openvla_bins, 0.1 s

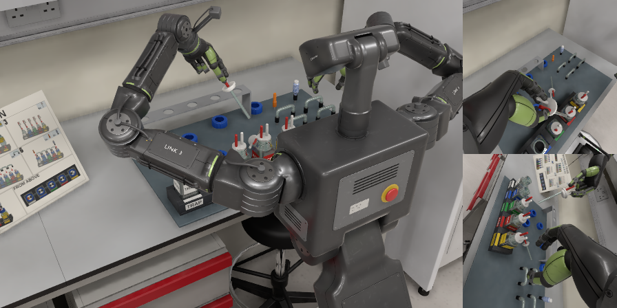R 270 -190 1502, -6 58 81, -99 8 -13, 52, tips 15 13 125, 24 80 125, 6 81 126, -10 40 66, -22 39 59. L -25 -211 1440, 54 74 41, 6 45 -89, 16, tips 15 -30 125, 24 -59 126, 6 -62 126, -10 -41 61, -21 -41 55. Base. Camera 1038, -2 -80 -60

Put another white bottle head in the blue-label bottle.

149 126 129 112 146 139 139 128 128 128 128 128 128 128 128 128 128 128 128 128 128 128 126 133 122 143 142 150 3 128 128 128 128 128 128 128 128 128 128 128 128 128 128 128 128 128 128
